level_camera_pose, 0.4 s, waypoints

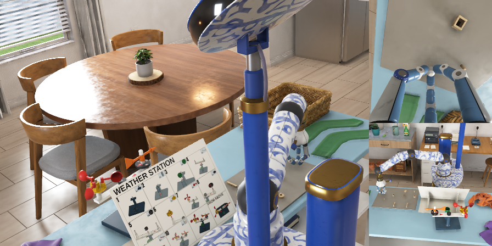R 367 1005 1637, 1 100 0, -63 1 77, 11, tips 0 -13 146, 12 7 146, -12 7 147. Base. Camera 1048, -4 43 90, 100 10 0
R592751659501600500437501577011t500500500i500500500m500500500 B500500500

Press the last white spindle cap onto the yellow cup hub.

R579732658501600500436500577000t500505498i493496497m507496497
